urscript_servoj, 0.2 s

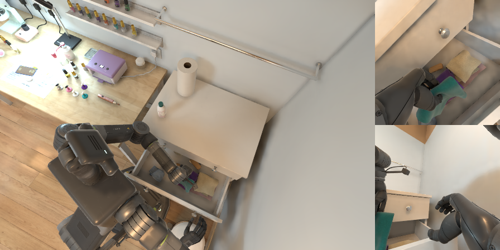R joints 15 68 -113 92 90 115 7, 200 -401 208, 89 29 -36, 46 -42 78, 54, tips 15 12 124, 21 81 125, 4 81 125, -12 82 122, -28 84 109. L joints 58 -14 -93 81 33 -92 106, 316 -203 186, -30 -11 -95, -94 -14 31, 8, tips 13 -38 123, 21 -60 125, 4 -61 125, -12 -57 122, -28 -58 109. Torso joints 216. Base. Camera 148 -302 1397, 33 25 -91, 69 -73 5
servoj([0.2697, 1.1846, -1.9683, 1.6005, 1.5625, 2.0058, 0.1172]) # right
rq_move(112) # right
set_thumb([0.015, 0.012, 0.124]) # right
set_index([0.021, 0.081, 0.125]) # right
set_middle([0.004, 0.081, 0.125]) # right
set_ring([-0.012, 0.082, 0.122]) # right
set_little([-0.028, 0.084, 0.109]) # right
servoj([1.0146, -0.2467, -1.6247, 1.4115, 0.5729, -1.6076, 1.8413]) # left
rq_move(235) # left
set_thumb([0.013, -0.038, 0.123]) # left
set_index([0.021, -0.060, 0.125]) # left
set_middle([0.004, -0.061, 0.125]) # left
set_ring([-0.012, -0.057, 0.122]) # left
set_little([-0.028, -0.058, 0.109]) # left
set_torso([0.216])
set_base([0.000, 0.000, 0.0000])

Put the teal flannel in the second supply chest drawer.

servoj([0.2697, 1.1852, -1.9683, 1.6015, 1.5619, 2.0062, 0.1167]) # right
servoj([0.9782, -0.2495, -1.6373, 1.3633, 0.5480, -1.5674, 1.8538]) # left
rq_move(255) # left
set_thumb([0.016, -0.050, 0.119]) # left
set_index([0.021, -0.053, 0.122]) # left
set_middle([0.004, -0.058, 0.123]) # left
set_ring([-0.012, -0.056, 0.121]) # left
set_base([0.000, 0.000, 0.0001])
